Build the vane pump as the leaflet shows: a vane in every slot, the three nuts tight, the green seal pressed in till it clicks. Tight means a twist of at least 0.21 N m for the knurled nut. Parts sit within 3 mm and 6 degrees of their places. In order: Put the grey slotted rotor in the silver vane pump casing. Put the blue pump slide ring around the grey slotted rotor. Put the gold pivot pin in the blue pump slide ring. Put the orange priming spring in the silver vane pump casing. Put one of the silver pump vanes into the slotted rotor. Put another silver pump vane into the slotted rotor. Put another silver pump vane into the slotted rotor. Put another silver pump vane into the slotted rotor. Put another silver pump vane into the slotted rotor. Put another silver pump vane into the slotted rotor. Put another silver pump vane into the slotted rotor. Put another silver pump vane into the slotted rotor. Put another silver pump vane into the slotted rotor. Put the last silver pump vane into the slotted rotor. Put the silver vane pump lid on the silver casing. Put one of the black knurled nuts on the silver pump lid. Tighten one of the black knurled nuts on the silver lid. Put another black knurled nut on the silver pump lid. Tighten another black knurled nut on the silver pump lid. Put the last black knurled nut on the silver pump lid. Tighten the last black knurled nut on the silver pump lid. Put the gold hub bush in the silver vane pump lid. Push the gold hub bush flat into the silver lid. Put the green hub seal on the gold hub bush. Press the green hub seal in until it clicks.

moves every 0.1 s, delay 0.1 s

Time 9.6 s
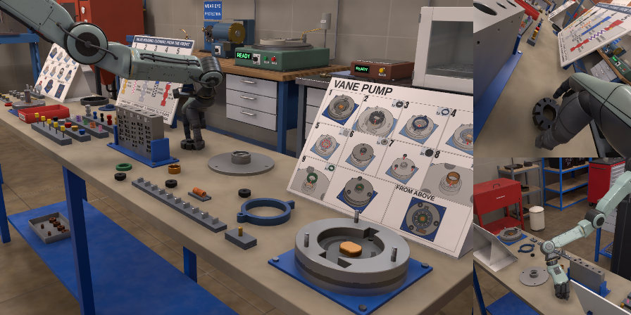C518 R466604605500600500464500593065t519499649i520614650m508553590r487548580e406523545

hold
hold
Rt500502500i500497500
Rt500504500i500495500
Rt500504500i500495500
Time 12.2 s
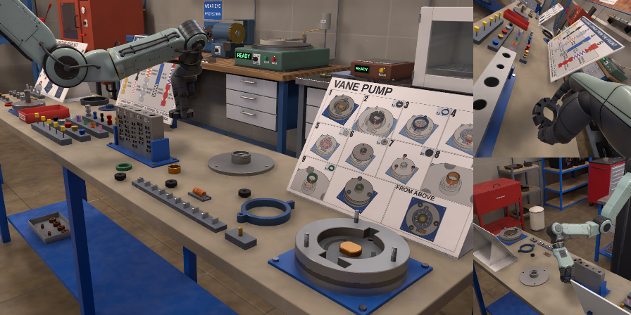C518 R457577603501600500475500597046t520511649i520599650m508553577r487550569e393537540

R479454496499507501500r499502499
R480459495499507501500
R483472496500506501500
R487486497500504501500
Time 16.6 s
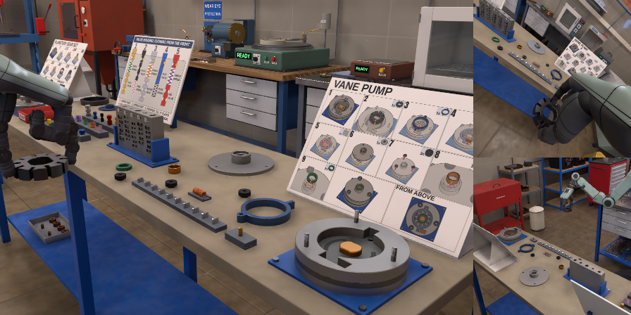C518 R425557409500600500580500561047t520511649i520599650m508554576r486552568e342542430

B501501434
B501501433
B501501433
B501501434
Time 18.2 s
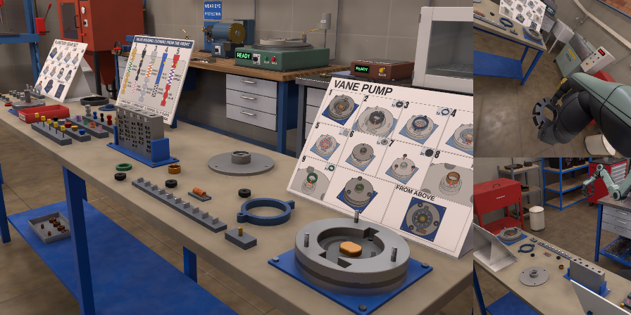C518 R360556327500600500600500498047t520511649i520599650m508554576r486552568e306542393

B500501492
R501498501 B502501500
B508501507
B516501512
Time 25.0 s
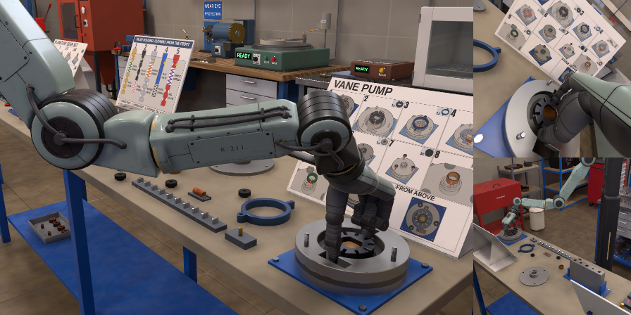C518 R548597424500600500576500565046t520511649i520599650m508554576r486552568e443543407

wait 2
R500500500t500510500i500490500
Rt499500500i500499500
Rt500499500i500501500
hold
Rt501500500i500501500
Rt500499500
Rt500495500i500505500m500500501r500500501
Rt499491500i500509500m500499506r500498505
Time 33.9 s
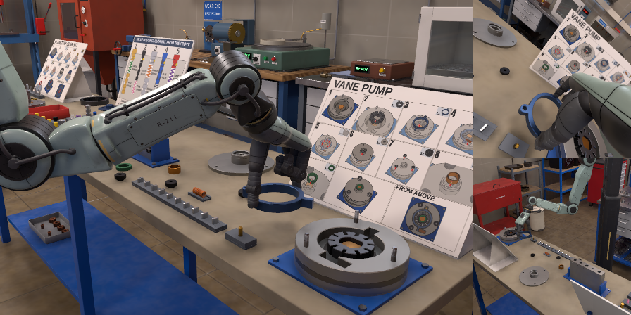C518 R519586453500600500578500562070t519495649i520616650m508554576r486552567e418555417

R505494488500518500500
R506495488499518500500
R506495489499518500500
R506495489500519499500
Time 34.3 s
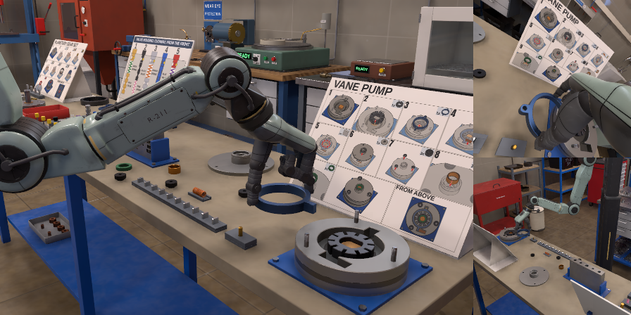C518 R521584448500600500593500538070t519495649i520616650m508554576r486552567e416556417

R506496489500519499500
R507496489499518500500
R508496489499518500500
R508496490499518500500
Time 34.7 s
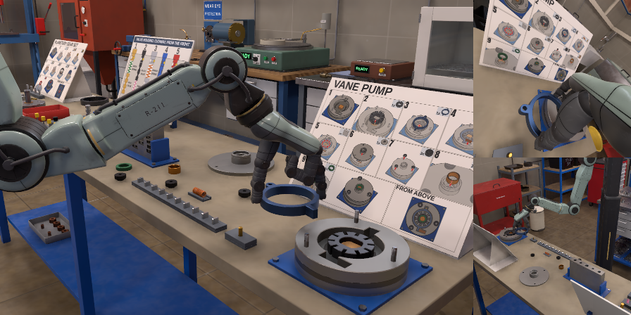C518 R524583443500600500600500510070t519495649i520616650m508554576r486552567e416555418

R508497490500518500500
R508496490500518500500
R508497490499518500500
R509497491499518500500
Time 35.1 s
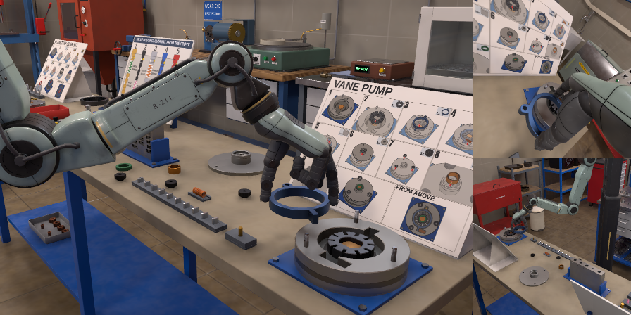C518 R528582438500600501598500481070t519495649i520616650m508554576r486552567e419554420

R509498491500518500500
R510498491500519500500
R510498491499519500500
R510498491499518500500
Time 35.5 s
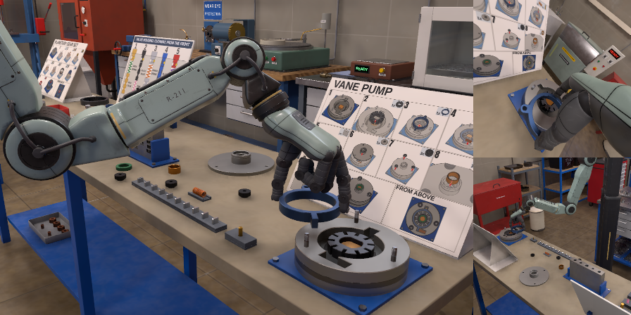C518 R532582434500600501589500454070t519495649i520615650m508554576r486552567e425552422

R511499492500518500500
R512499492500518499500
R512501492499518500500
R511502492499518500500
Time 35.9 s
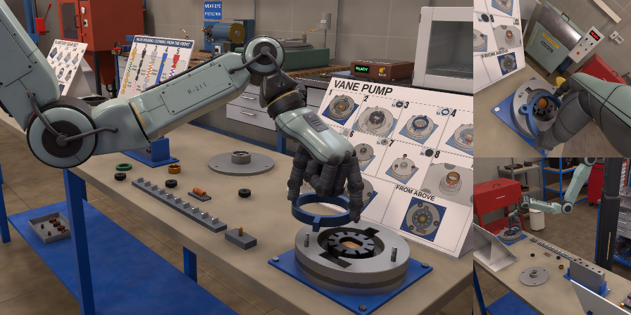C518 R537582430501600501572500431070t519495649i520616650m508554576r486552567e432548425

R512502493500518500500
R512503493500518500500
R513505493500518500500
R512508494500516500500
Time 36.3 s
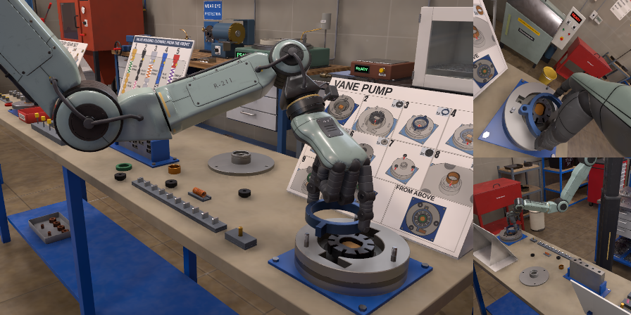C518 R543584427500600500549500413070t519495649i520615650m508554576r486552567e442542428

R509510495499512500500
R505512496499508500500
R502507498500504499500
R500501500
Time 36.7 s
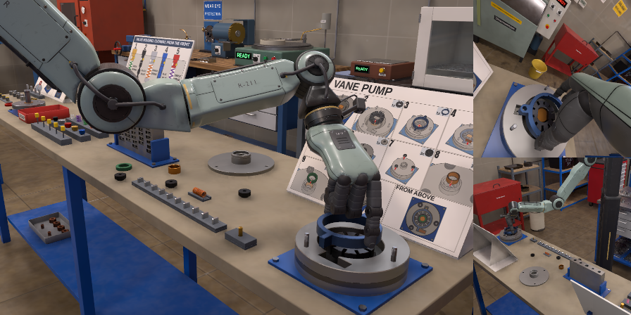C518 R547589424500600500531500405070t519495649i520616650m508554576r486552567e450536430

hold
hold
R501501499
R502504498
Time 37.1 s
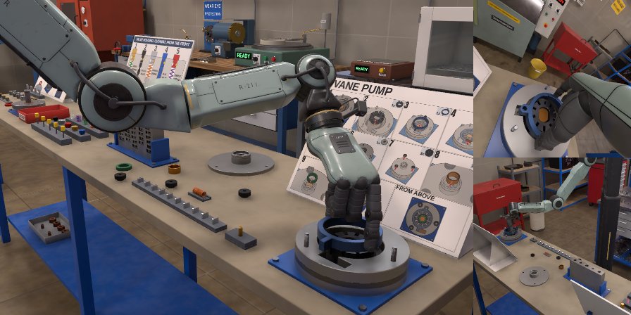C518 R547590424500600500530500405070t519495649i520615650m508554576r486552567e450536430

R502504498
R501503499
R500503500
R499503500
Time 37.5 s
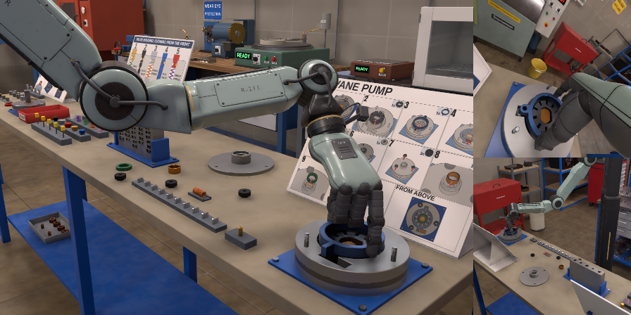C518 R548592424500600500531500405070t519495649i520615650m508554576r486552567e451535429

hold
hold
R500500500t501516502i501485502
Rt500505501i500495501
Rt500499500i500501500
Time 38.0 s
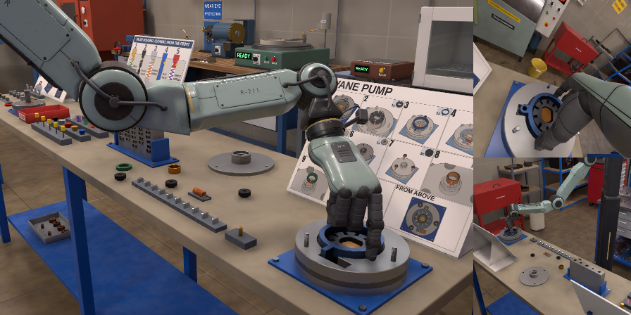C518 R548594424500600500531500405070t519495649i520616650m508554576r486552567e451535429

hold
Ri500501500
Rt500499500
Rt500497500i500503500
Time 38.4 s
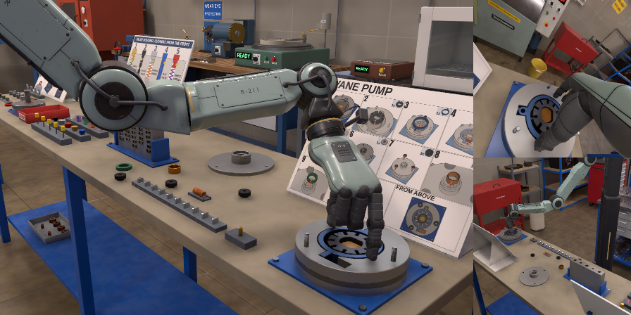C518 R548593424501600500531500405072t519494649i520617650m508554576r486552567e451535429

Rt500494499i500506499m500499504r500498503
Rm500499508r500497507
Rt501496499m500498509r500497508
Rm500500507r500498508
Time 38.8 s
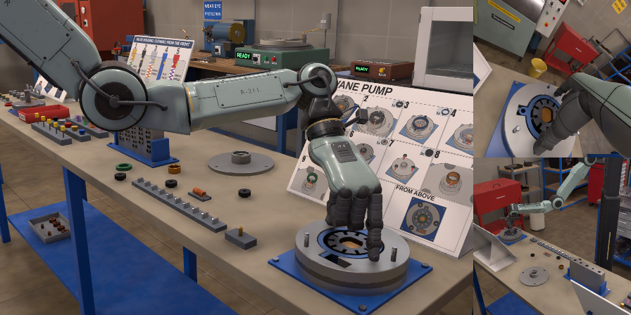C518 R548594424500600500531500405079t519489648i520623649m508553580r486550571e451535429

Rt501500500m500500505
R500499500t500501500m500501504r500500503
R500493500r500500502
R500487500
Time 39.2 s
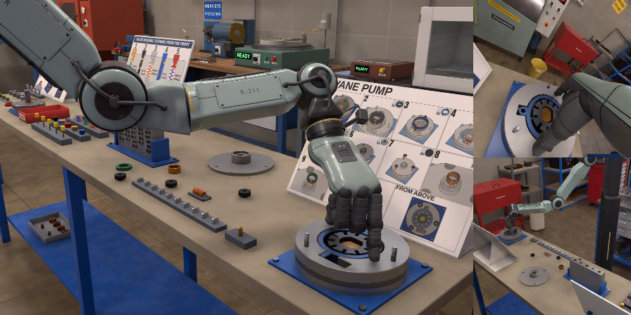C518 R548593424500600500531500405080t520488648i520623649m508552588r486548578e451535429

R500490500
hold
hold
R494492502500497501500t500505501i500498501
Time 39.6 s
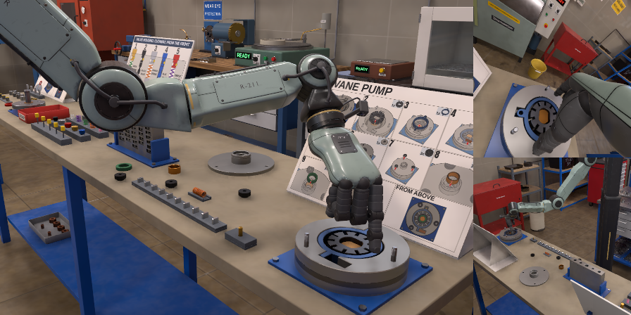C518 R548590424501600500531500405080t520489648i520623649m508553589r486548580e451535429

R487485506500493501500t500509501i500495501
R478486510500488500500t500511501i500492501
R471490513500484500500t500511500i500491500
R468495515500483500500t500511500i500490500
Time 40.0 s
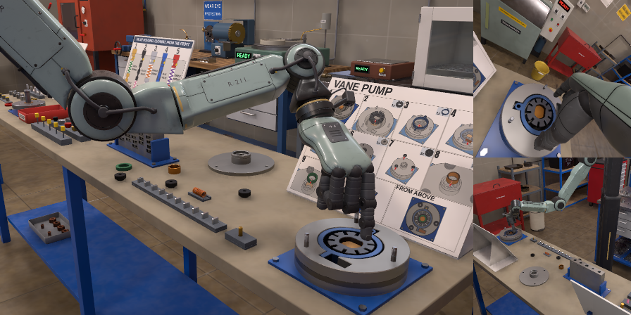C518 R542585426500600500540500409069t520497649i520618650m508553589r486548580e444541429

R468498515500482500500t500511500i500490500
R468501516500482500500t500511500i500490500
R467502516500482501500t500511500i500489500
R467504515500482501500t500510500i500489500
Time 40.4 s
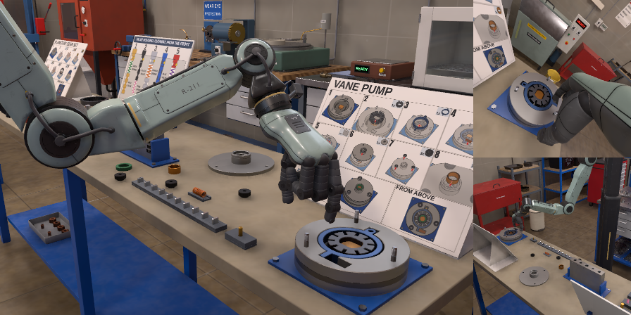C518 R528583433501600500564499423049t520510649i520605650m508553589r486548580e427550426

R467506515500482501500t500509500i500489500
R468508515500482500500t500509500i500489500
R468509515501482500500t499509500i500489500
R469513515501483501500t499509500i500489500
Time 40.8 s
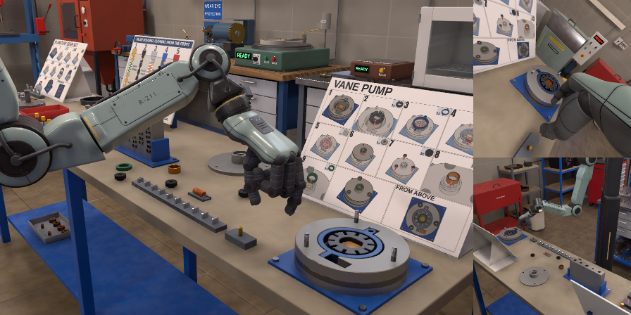C518 R514586440501600499583499444031t520522649i520591650m508553589r486548580e411556422

R472516513500485501500t500510500i501489500
R480517509500489500500t500503500i500494500
R488516505501494500500t500504500i500496500
R495510502501497501500t500502499i500497499
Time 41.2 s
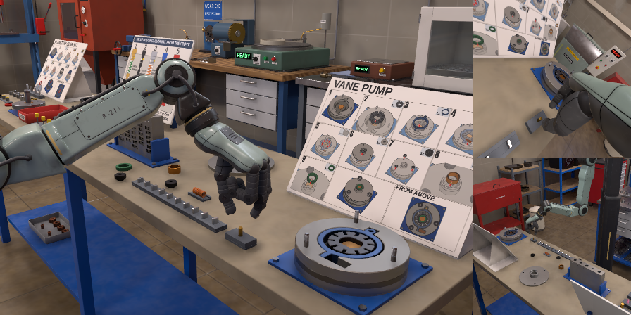C518 R502592445501600499593499464014t520532649i520578650m508553589r486548580e397559417

Rt500508498i501492498m500500498r500500498
R500500500t500502500i500499500m500500501r500501500
Rt500503500i500497500m500499500
R500501500t501506499i501494499m500500497r500501497
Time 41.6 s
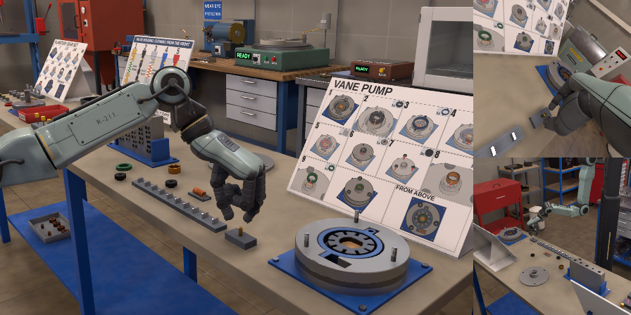C518 R501594446500600500594500466006t520537648i521573649m508553588r486548579e396559416

R502507500t500499500i500502500m500500501r500500501
R503513500500501499500m500500501r500499501
R502514500
R500512500
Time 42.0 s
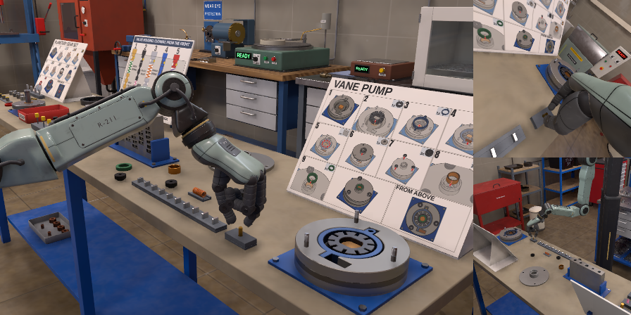C518 R501598446500600500594500466006t520538648i521574649m508552589r486549579e396559416

R499507500
hold
R500500500
hold
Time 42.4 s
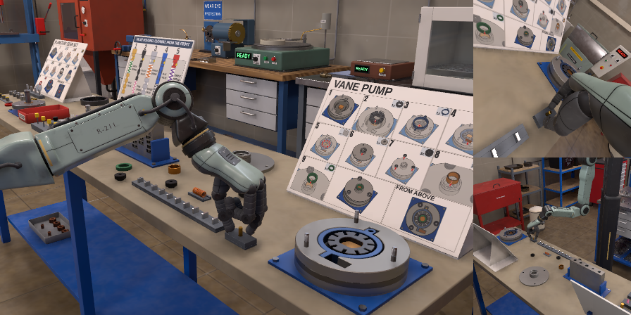C518 R501601446501600500594499465009t519536648i521576650m508552589r486548580e395559416

Rt500501500
Rt500504500i500497500
hold
Rt500504500i500496500
Rt500503500i500496500
Rt500503500
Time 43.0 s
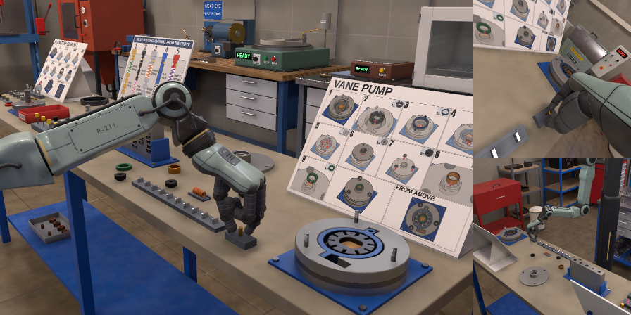C518 R501601446501600500594499465003t520540648i521573650m508552589r486548580e395559416

Rt500503500i501496500
Rt500503500i501496500
Rt500503500
Rt500504500i500496500
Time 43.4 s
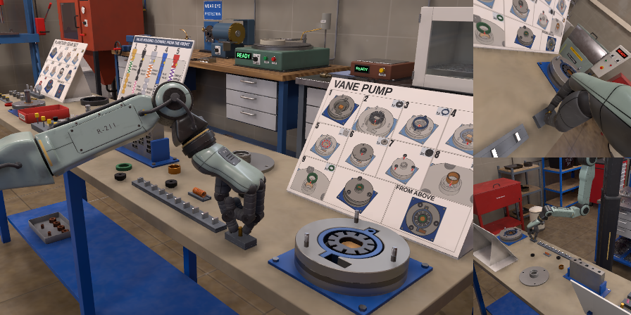C518 R501601446501600500594499465000t520543648i522568650m508552589r486548580e395559416

Rt500501499i500498499
Rt500505498i500494498m500500498r500500498
Rt501508497i502491497m500500496r500500496
Rt501509497
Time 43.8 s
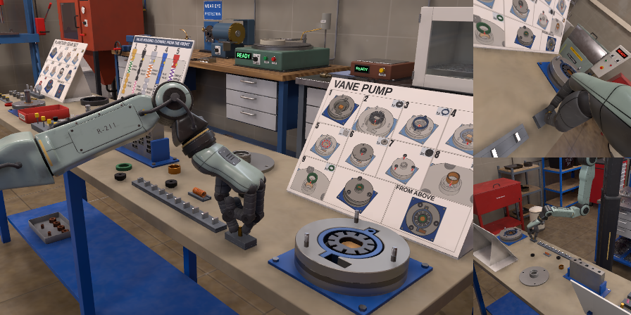C518 R501601446501600500594499465000t520544648i522567650m508552588r486548579e395559416

R500499500m500500496r500500496
R500494500t501509498i501491497m500500496r500500497
R501489500m500500496r500500497
R504484499m500500496r500501497
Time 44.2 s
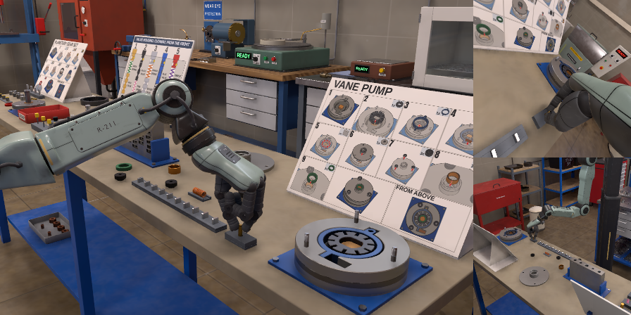C518 R501599446501600500594499465000t520545648i522567650m508552583r486548574e395559416

R510480498500498500500
R523478495500496501500m500500496r500501497
R537478493500495501500
R545481491500495500500m500501497r500501497
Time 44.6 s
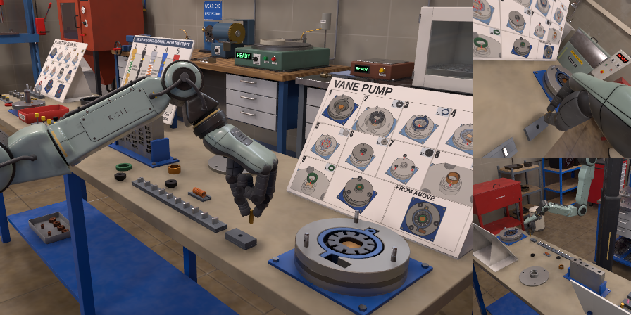C518 R509590445500600500595500469000t520545648i522567650m508553579r486549570e400559418

R549485490500494500500
R550488490500493500500
R550490490500493499500m500501499r500502499
R550494489500494499500
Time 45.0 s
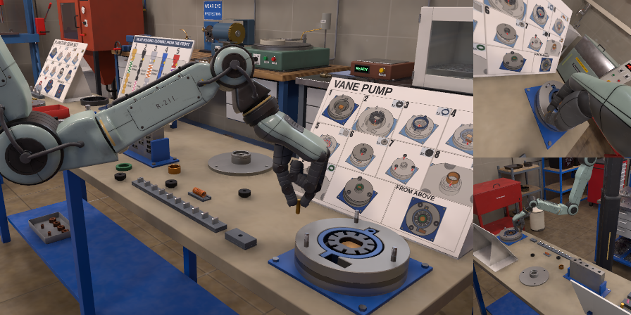C518 R531584440499600500598501479000t520545648i522567650m508554577r486550568e419554421

R550497489500494499500
R548502490500493499500
R544507492500494499500
R530511494500496498500
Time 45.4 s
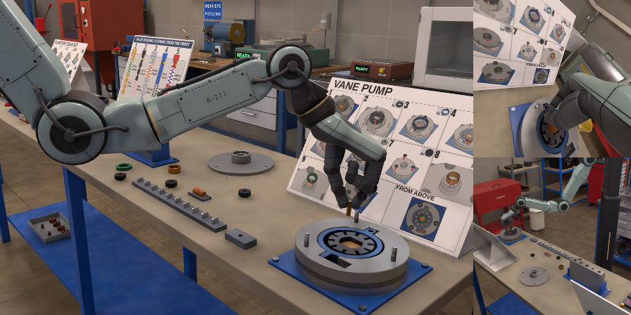C518 R552584436499600500599501489000t520545648i522567650m508554576r486552567e438546421

R516513497500498498500
R505510500
hold
R499501500
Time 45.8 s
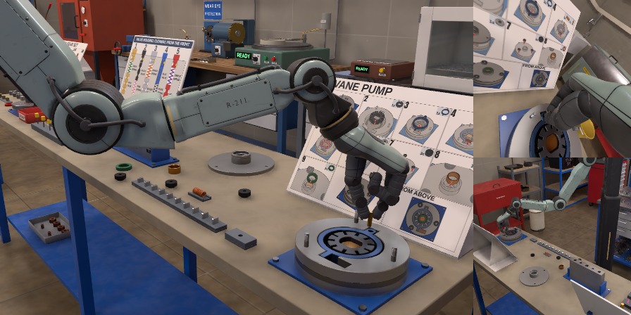C518 R559588434500600500600500491000t520545648i522567650m508554576r486552567e444542420

R500500500
R500501500
R501504500
R501507500
R501506500
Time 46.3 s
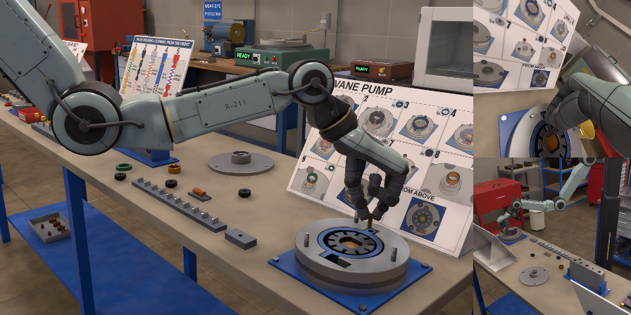C518 R559589434500600500600500491000t520545648i522567650m508554576r486552567e444542420

R501505500
R500504500
hold
hold
